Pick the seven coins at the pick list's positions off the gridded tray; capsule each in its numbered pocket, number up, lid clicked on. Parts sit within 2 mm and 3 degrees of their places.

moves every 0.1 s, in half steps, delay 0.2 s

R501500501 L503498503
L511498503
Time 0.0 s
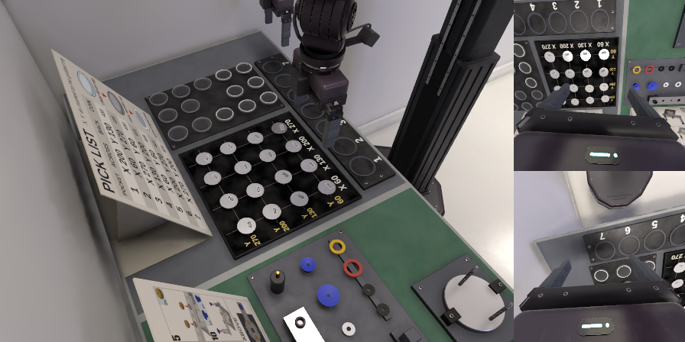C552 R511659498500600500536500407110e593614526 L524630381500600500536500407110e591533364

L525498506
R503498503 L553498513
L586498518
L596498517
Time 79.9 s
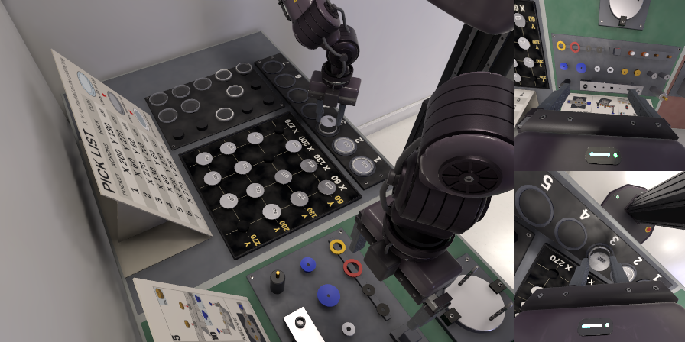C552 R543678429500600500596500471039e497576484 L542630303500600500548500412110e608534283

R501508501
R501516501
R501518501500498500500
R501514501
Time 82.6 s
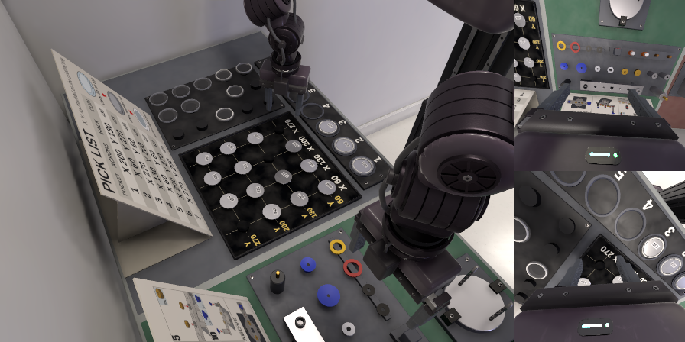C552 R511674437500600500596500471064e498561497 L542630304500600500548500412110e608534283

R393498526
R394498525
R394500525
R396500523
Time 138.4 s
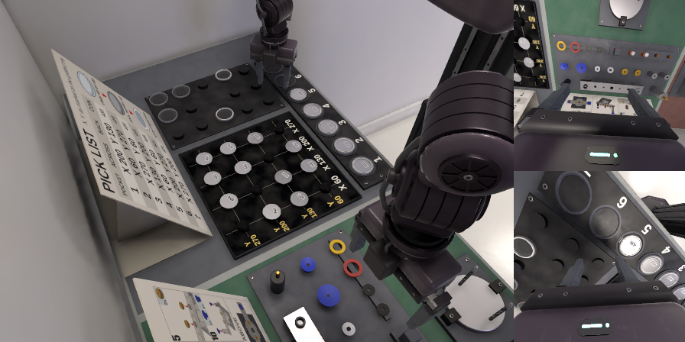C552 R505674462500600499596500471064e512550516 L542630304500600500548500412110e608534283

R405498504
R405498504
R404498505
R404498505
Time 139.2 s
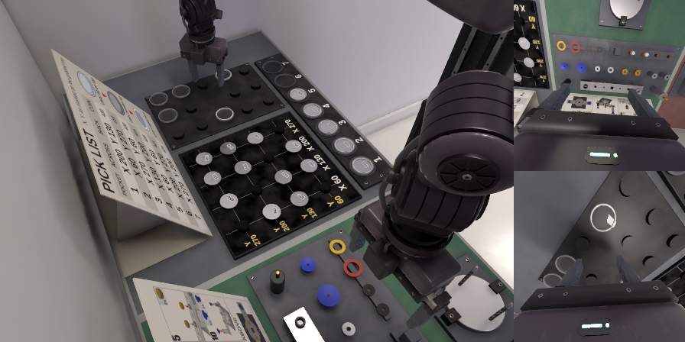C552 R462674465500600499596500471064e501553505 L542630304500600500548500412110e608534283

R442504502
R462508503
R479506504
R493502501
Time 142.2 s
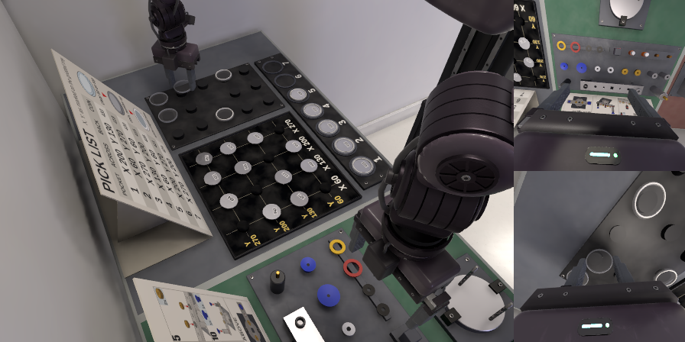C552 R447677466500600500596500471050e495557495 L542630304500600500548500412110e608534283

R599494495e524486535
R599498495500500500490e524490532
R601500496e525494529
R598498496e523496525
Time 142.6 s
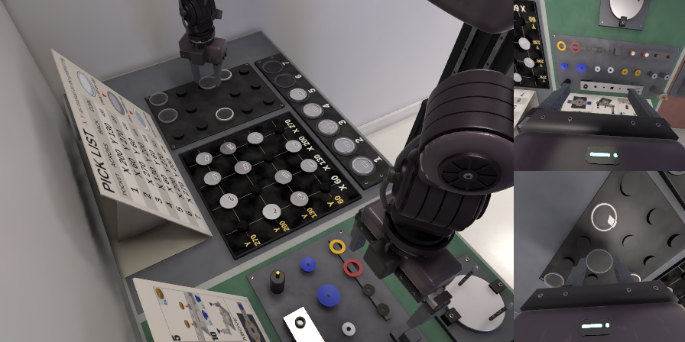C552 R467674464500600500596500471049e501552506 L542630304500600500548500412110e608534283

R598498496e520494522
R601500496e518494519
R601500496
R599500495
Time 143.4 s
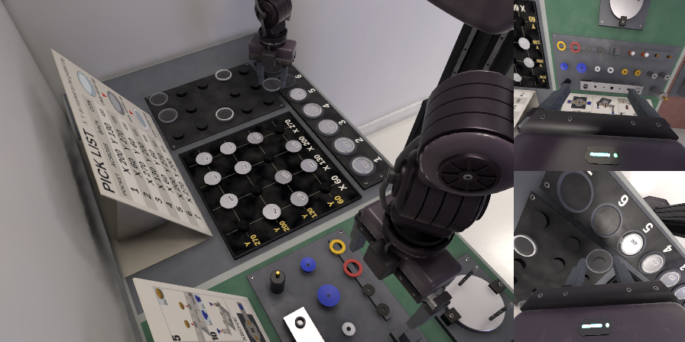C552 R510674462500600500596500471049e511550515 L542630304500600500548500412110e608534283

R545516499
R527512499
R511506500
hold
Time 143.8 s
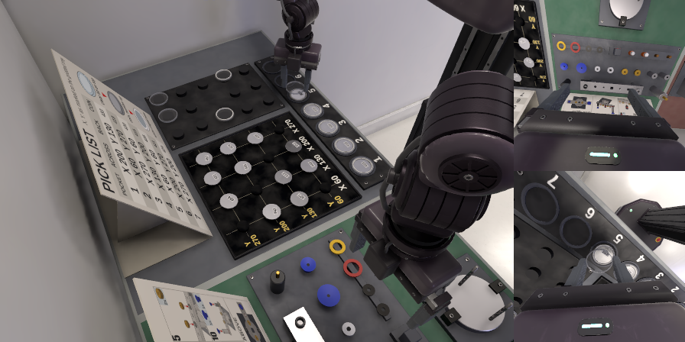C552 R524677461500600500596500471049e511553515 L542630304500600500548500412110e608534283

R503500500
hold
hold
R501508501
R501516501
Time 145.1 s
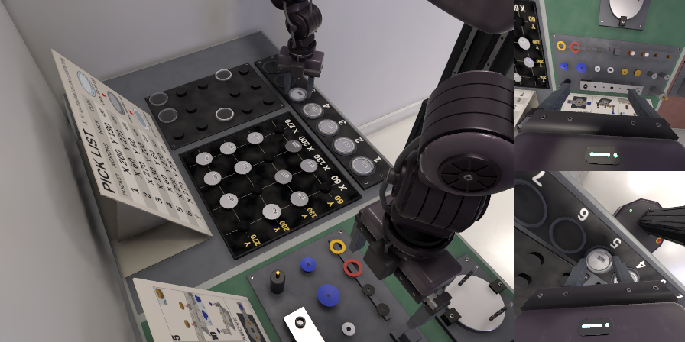C552 R525682461500600500596500471049e509556512 L542630304500600500548500412110e608534283

R501518501
R501518501500500500500
hold
hold
R501508501
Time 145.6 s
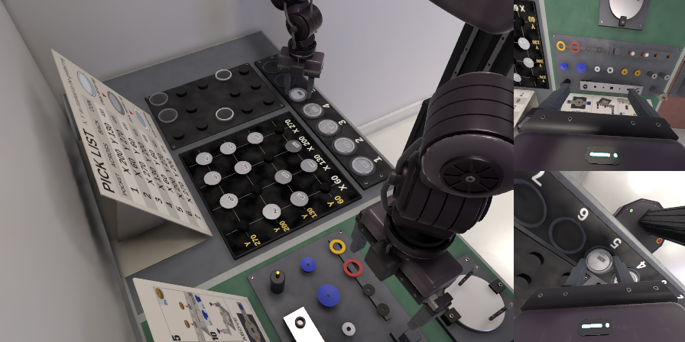C552 R525682461500600500596500471049e509557512 L542630303500600500548500412110e608534283

R501500501
R501498501500508500500
R501498501500514500511
hold
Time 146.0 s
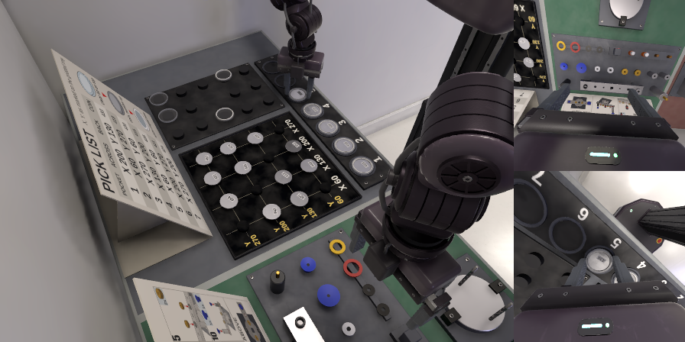C552 R525682461500600500595500470049e509557512 L542630304500600500548500412110e608535284

hold
R501500501
Re493500493
hold
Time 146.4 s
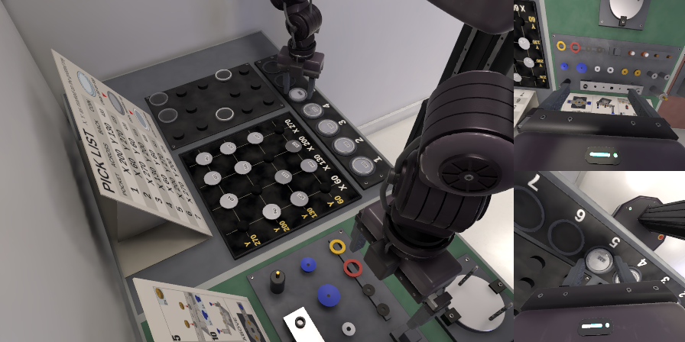C552 R525682461500600500594500465060e509557512 L542630304500600500548500412110e608534283

hold
hold
R504492502
R500482503
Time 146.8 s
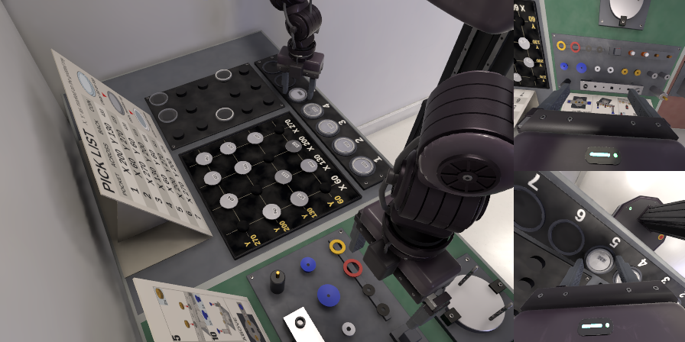C552 R525682461500600500594500465060e508557512 L542630304500600500548500412110e608534283

R489474505
R474470510
R453472520
R433478527500498500500
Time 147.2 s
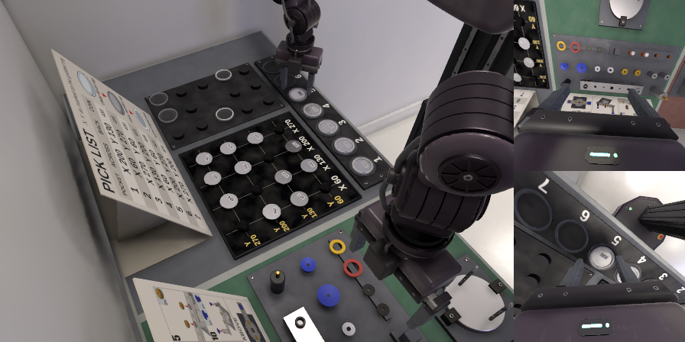C552 R523678462500600500594500465060e510554514 L542630304500600500548500412110e608534283

R420488531500496500500
R417494531500496500500
R415498533
R417498534500498500500
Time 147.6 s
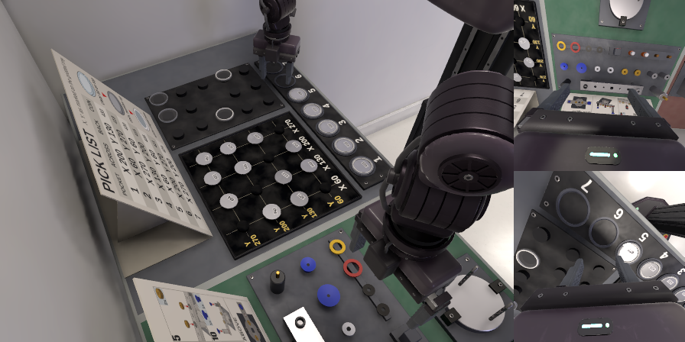C552 R508674468500600500594500467060e514548518 L542630304500600500548500412110e608534283

R417498534500496500500
R418500533
R425500529501498501500
R433498525501496501500
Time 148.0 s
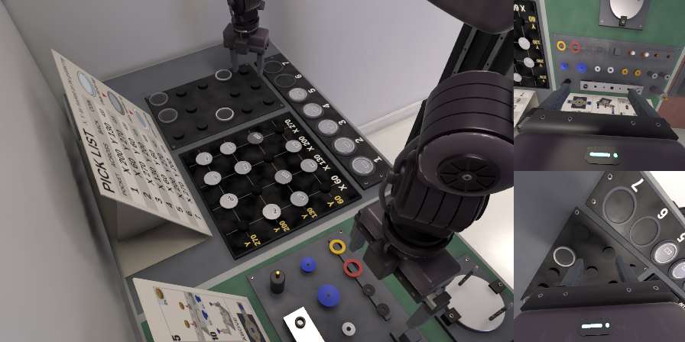C552 R489674476500600500595500469060e514547518 L542630304500600500548500412110e608534283

R448500521
R466502513
R481502509
R493502504
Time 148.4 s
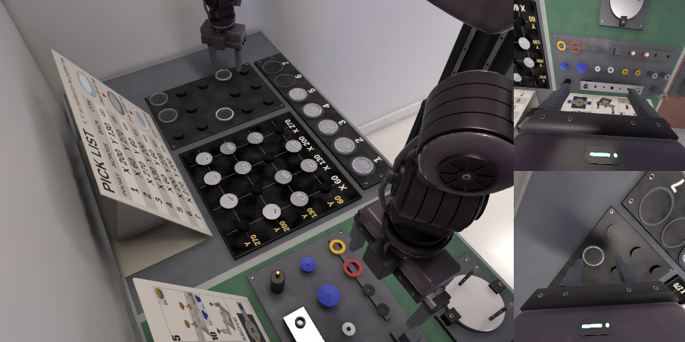C552 R475674481500600500596500471060e511548516 L542630304500600500548500412110e608534283

hold
hold
hold
hold
hold
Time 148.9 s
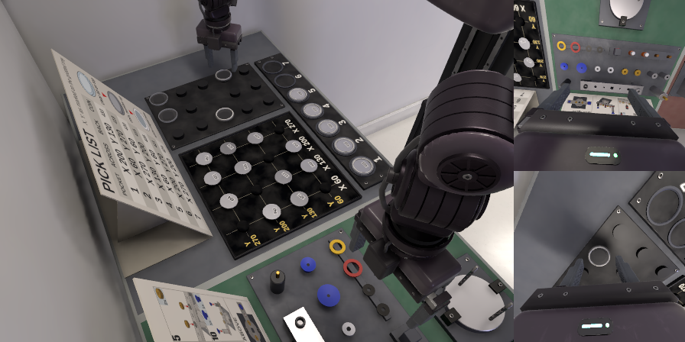C552 R473675482500600500596500471060e510549515 L542630304500600500548500412110e608534283

hold
R501512499
R501524499e479508481
R501526499e484512482
R499518499499500501500e489510488
R506512503
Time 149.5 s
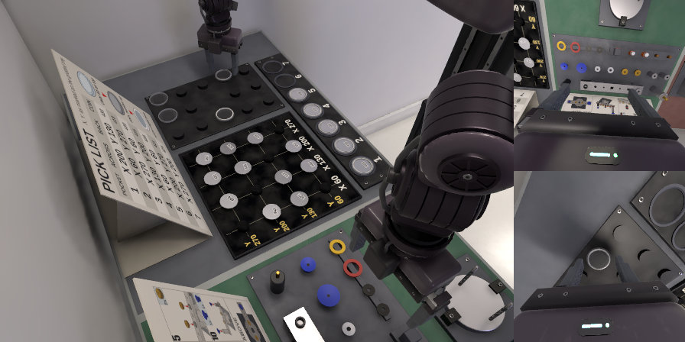C552 R473679481500600500596500471060e508550513 L542630304500600500548500412110e608534283

hold
hold
R503498500500500500480
hold
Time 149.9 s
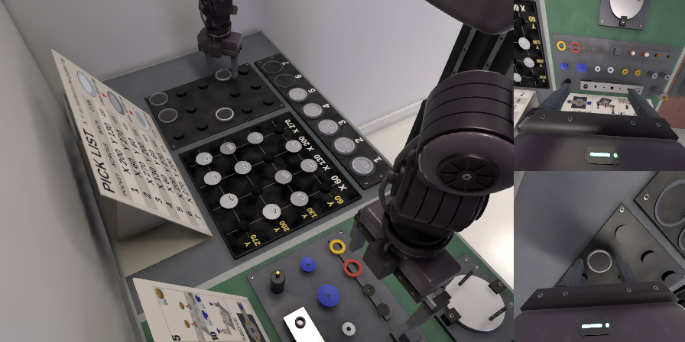C552 R473681482500600500596500471060e507551512 L542630304500600500548500412110e608535283

R501500499
hold
hold
hold
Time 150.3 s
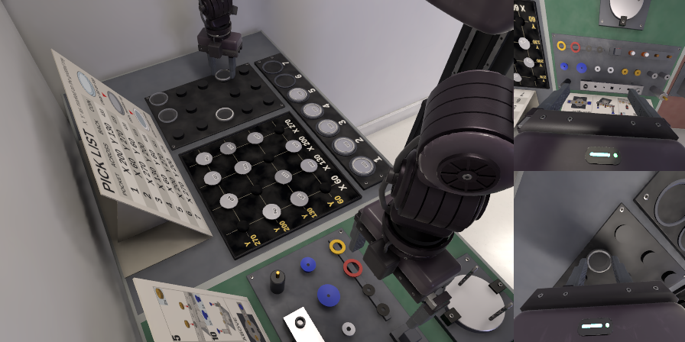C552 R473681481500600500596500471046e507551512 L542630304500600500548500412110e608535283

R503498500500500500493
R503498500500500500504
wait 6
R503492500
R504484499
R514476498
R530472497
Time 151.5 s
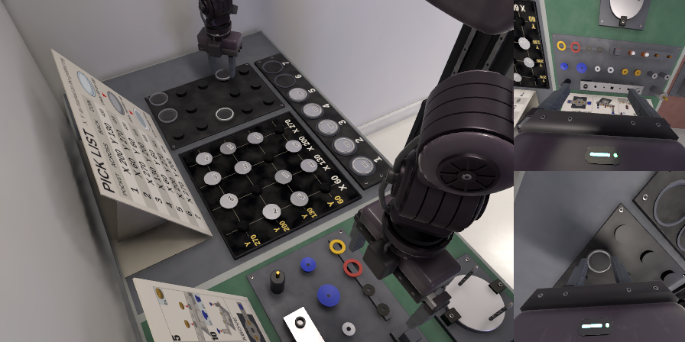C552 R473680482500600500596500471045e507551512 L542630304500600500548500412110e608535283

R554474496
R574480494
R587490493
R591496492
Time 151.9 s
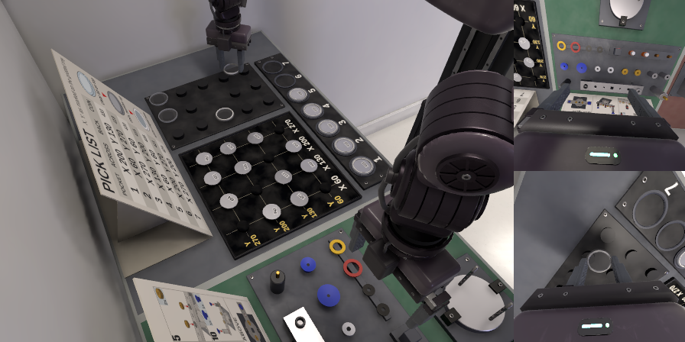C552 R481675481500600500596500471045e512548517 L542630304500600500548500412110e608535283

R589498490
R588500492
R581504493
R572508493
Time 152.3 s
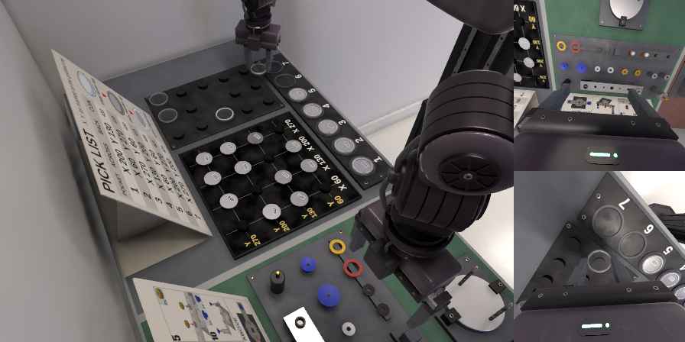C552 R501674478500600500596500471045e518545521 L542630304500600500548500412110e608535283

R558514495
R541516497
R523512498
R510506499
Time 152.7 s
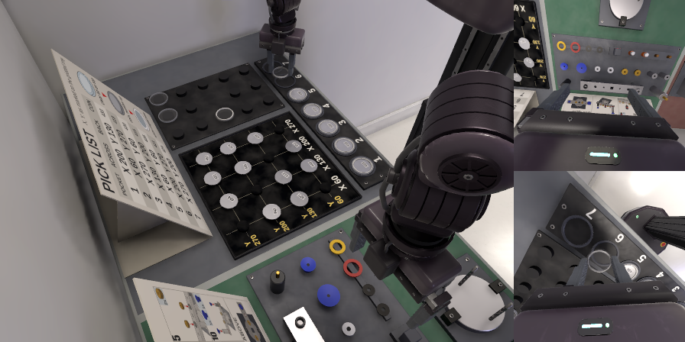C552 R515677477500600500596500471045e520545522 L542630304500600500548500412110e608535283

R504502502
hold
hold
R503510500
R503520500
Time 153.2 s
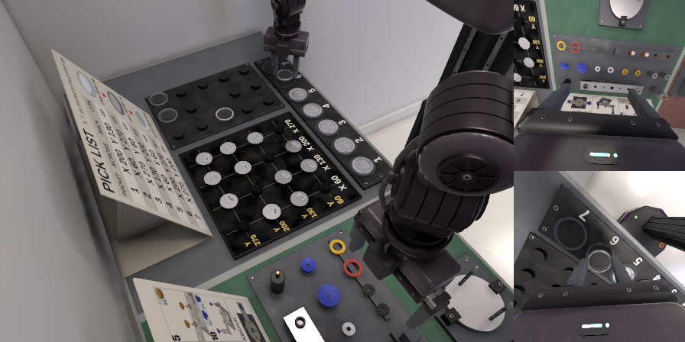C552 R517678477500600500596500471045e519546521 L542630304500600500548500412110e608535283

R503520500
R501514501
R503508500
R503504500500500500510
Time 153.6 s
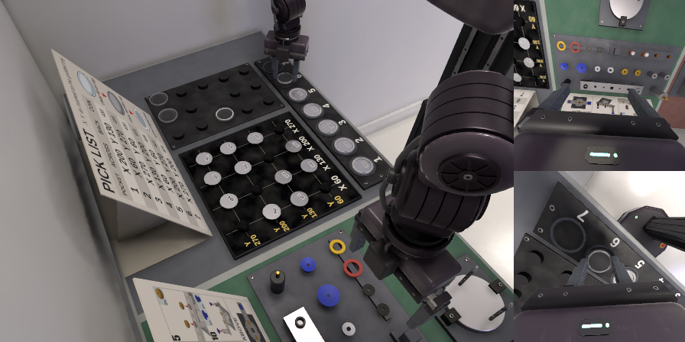C552 R517681477500600500596500471045e516548520 L542630304500600500548500412110e608535283

hold
hold
hold
hold
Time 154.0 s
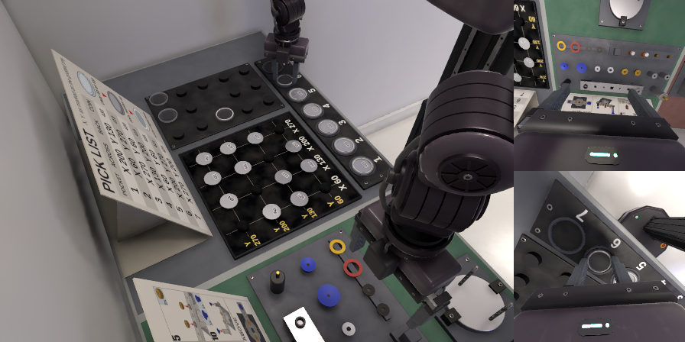C552 R517683477500600500596500471045e516549519 L542630304500600500548500412110e608535283

hold
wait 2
R501490501
R501482499
R496474487
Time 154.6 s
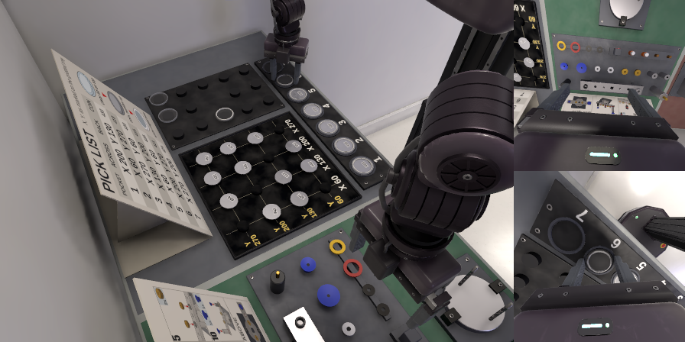C552 R517683477500600500596500471055e516549519 L542630304500600500548500412110e608535283

R487468471500500500497
R474470445
R464478424500498500500
R458486411
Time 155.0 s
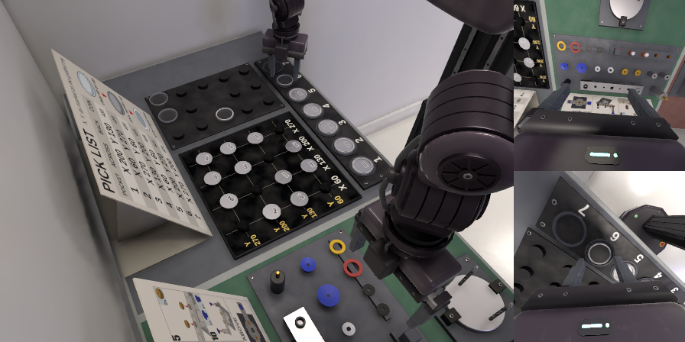C552 R515677474500600500596500471055e517547520 L542630304500600500548500412110e608535283

R455492408
R455496408
R458498408501498501500
R459498409
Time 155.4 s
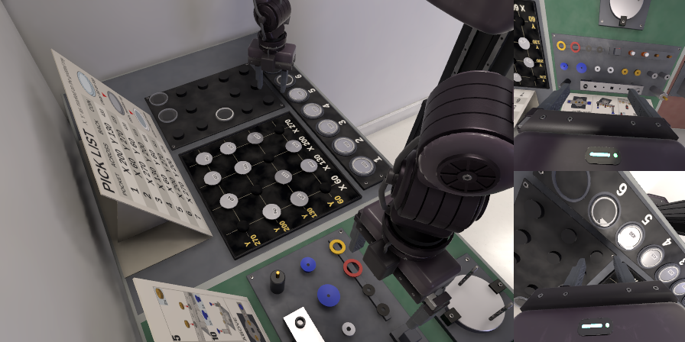C552 R506674455500600500596500472052e507553512 L542630304500600500548500412110e608535283

R458498408e452524419
R455500408e458522414
R455500408e465520415
R458498408500498500500e470518413
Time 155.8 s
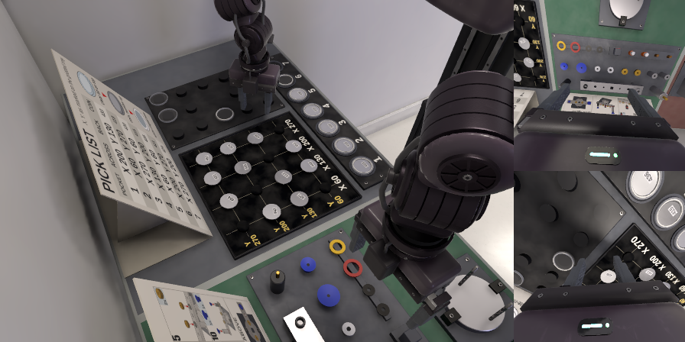C552 R495674434500600500596500473052e496560495 L542630304500600500548500412110e608534283

R456498409e476516413
R456498409e482514410
R456498412
R459498418
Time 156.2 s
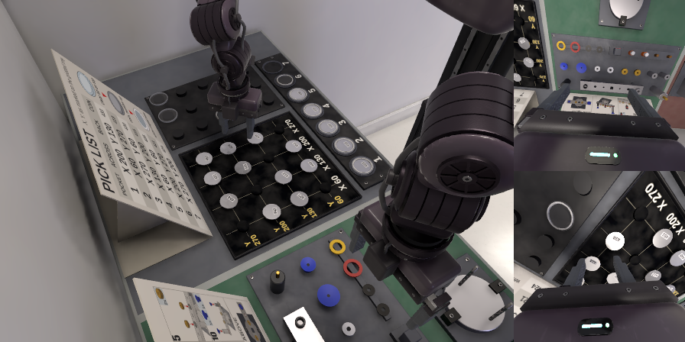C552 R485674414500600500596500474052e489564476 L542630303500600500548500412110e608534283

R466504428
R472508444499498501500
R480510461
R491508478
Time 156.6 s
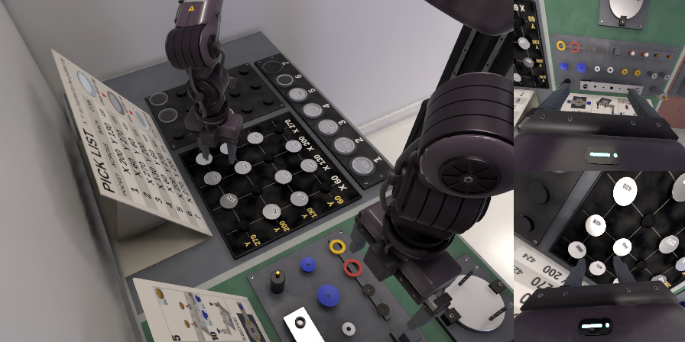C552 R475675395500600501596500474052e487567458 L542630303500600500548500412110e608535283

R497506494
R499502501
hold
R501498501
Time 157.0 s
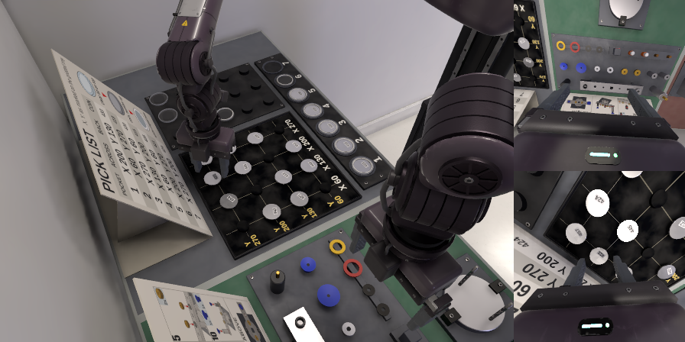C552 R472677389500600500597500474052e488569451 L542630303500600500548500412110e608535283

hold
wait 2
R501498504
hold
R501498504
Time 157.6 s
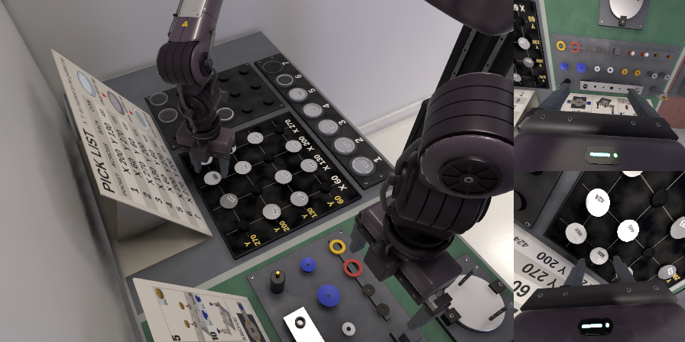C552 R472677389500600500597500474052e488569451 L542630303500600500548500412110e608535283

hold
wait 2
R500514503
R500526503
R503528503
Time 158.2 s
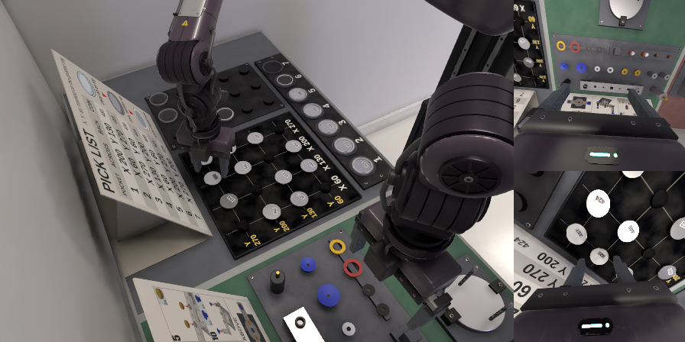C552 R472677389500600500597500474052e488569451 L542630303500600500548500412110e608535283

R501522501
R503512503
hold
hold
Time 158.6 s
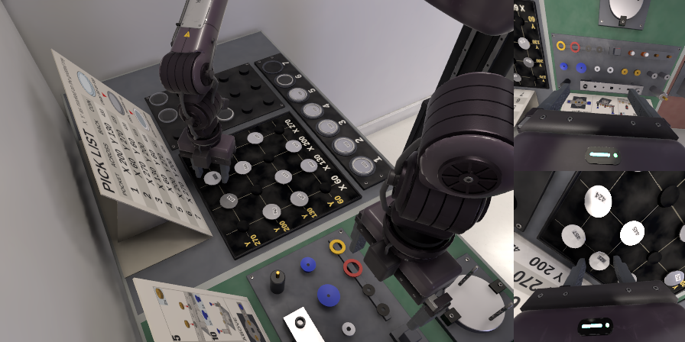C552 R472683389500600500597500474052e490572449 L542630303500600500548500412110e608535283

R500498503500500500481
hold
R501500501
hold
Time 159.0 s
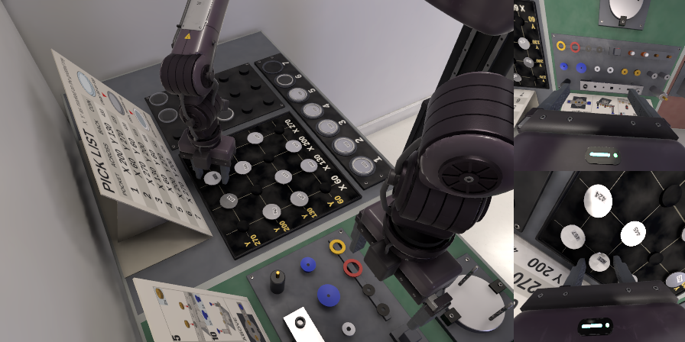C552 R472683389500600500597500474052e490572449 L542630303500600500548500412110e608535283

hold
hold
hold
R498498504500500500493
R498498504500500500504
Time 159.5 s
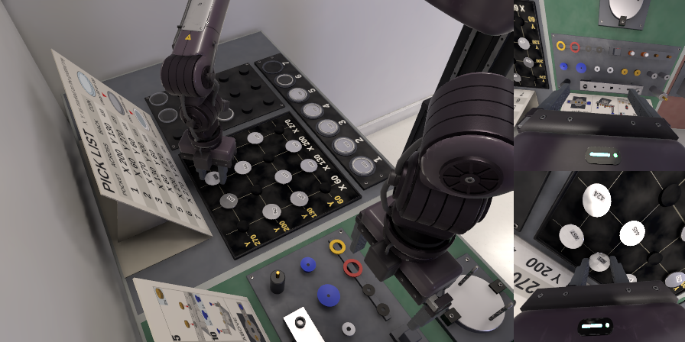C552 R472683389500600500597500475039e490572449 L542630303500600500548500412110e608535283

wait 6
R498490504
R500482506
R507472516
R516466532e488478534
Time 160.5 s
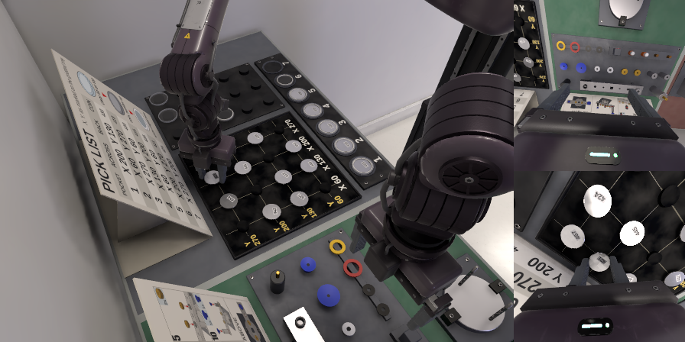C552 R472682389500600500597500474039e490572449 L542630303500600500548500412110e608535283

R529468558e488476560
R541474579e493480580
R545484592
R545492595500502500500
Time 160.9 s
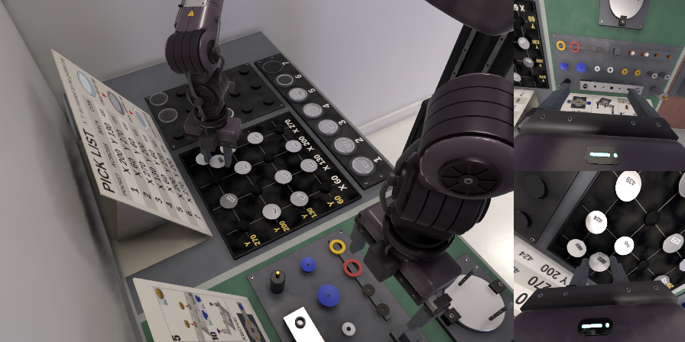C552 R477676398499600500597501475039e487568458 L542630303500600500548500412110e608534283

R548498595
R548500592
R546500594
R546500594e527476576
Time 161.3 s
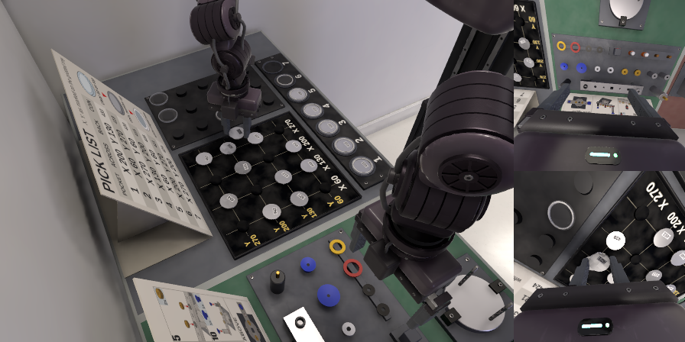C552 R487674419499600500596501474039e490564479 L542630304500600500548500412110e608535283

R548500595
R548498592
R549500594500502497500
R546500594
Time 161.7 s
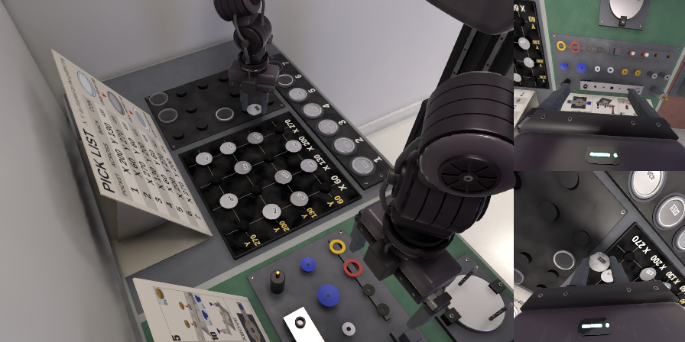C552 R498674439499600500596501474039e497559497 L542630304500600500548500412110e608534283

R546500594
R547500591
R544502585
R537506575
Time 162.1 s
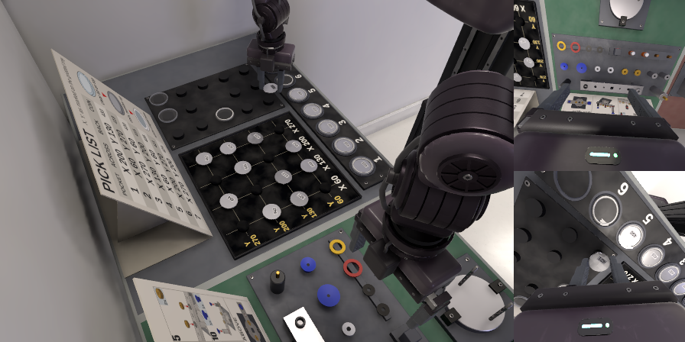C552 R508674460501600500596500473039e509553513 L542630304500600500548500412110e608534283

R529512558
R521516540
R515512525501502501500
R507506510
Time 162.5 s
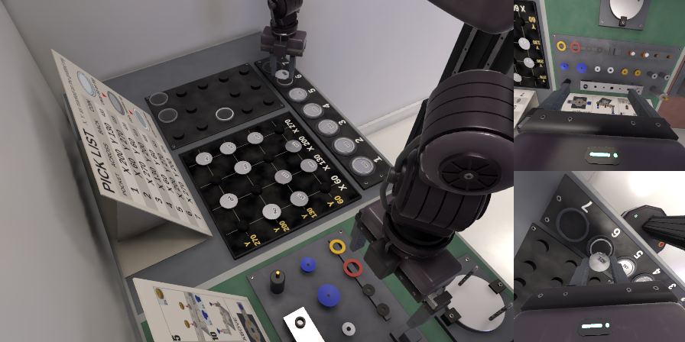C552 R516676475501600500596499473039e518546521 L542630304500600500548500412110e608534283

R504502504500500500500
hold
hold
hold
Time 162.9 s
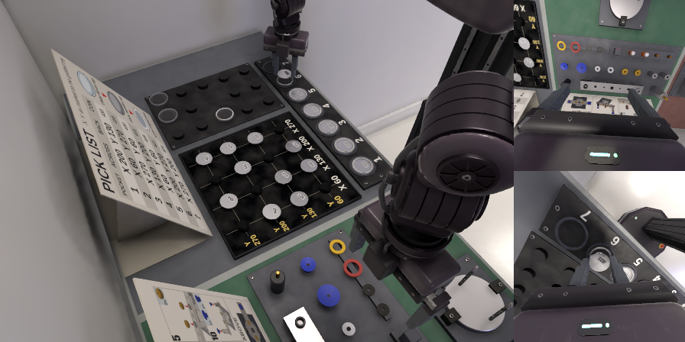C552 R517678477500600500596500472039e519546521 L542630304500600500548500412110e608534283

hold
hold
R501500499
R503500497
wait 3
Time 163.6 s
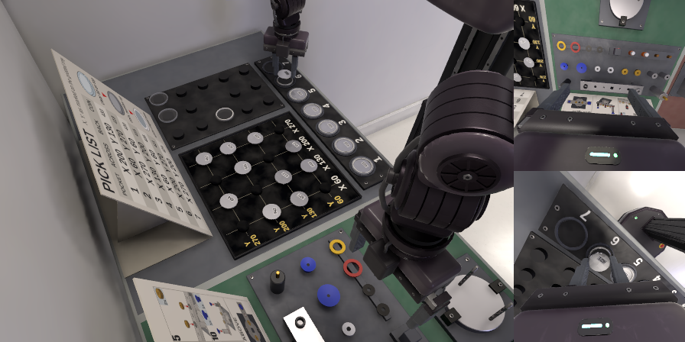C552 R517678477500600500596500472039e519546521 L542630304500600500548500412110e608534283

R501506501
R501516501
R503516500
R503512500
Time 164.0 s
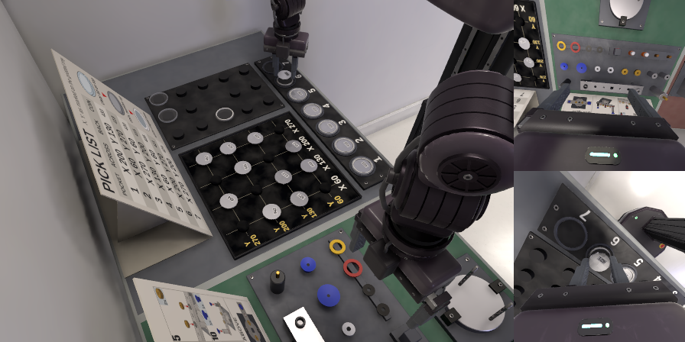C552 R517679477500600500596500472039e518546521 L542630304500600500548500412110e608534283

R503508500
hold
R501500501
R501500501500500500510
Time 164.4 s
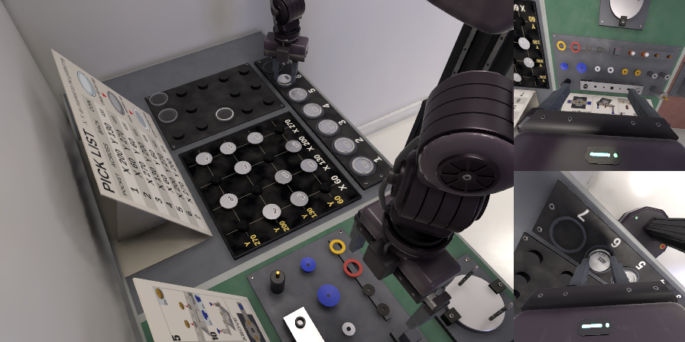C552 R517682477500600500596500472039e516549520 L542630304500600500548500412110e608534283

hold
hold
hold
hold
hold
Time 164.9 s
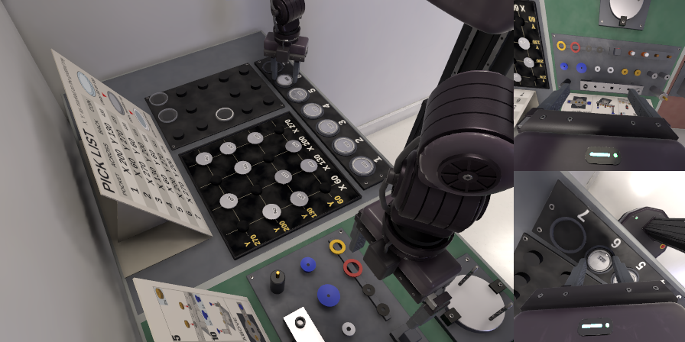C552 R517682477500600500596500472049e516549520 L542630304500600500548500412110e608534283

R503492500
R499482499
R488474493
R474470486500500500515
R448474477
